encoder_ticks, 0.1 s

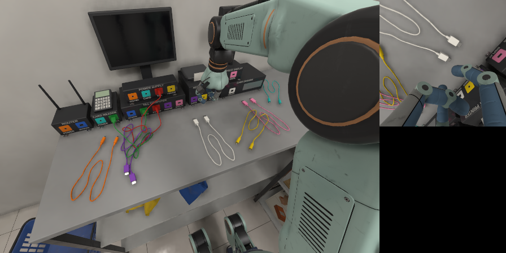R joints 9 6 86 3 68 -11, 510 -65 124, 12 0 -99, 99 3 12, 36, tips 0 28 102, 22 13 147, -22 12 147. Torso joints 48. Base. Head -21 47. Camera 90 182 490, 64 -24 -73, -35 -94 0
2149,2116,3022,2087,2824,1921,36,0,28,102,22,13,147,-22,12,147,48,0,0,2048,1813,2583

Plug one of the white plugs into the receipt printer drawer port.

2152,2122,3037,2089,2803,1917,36,0,29,102,22,13,146,-22,12,147,48,0,0,2048,1814,2583
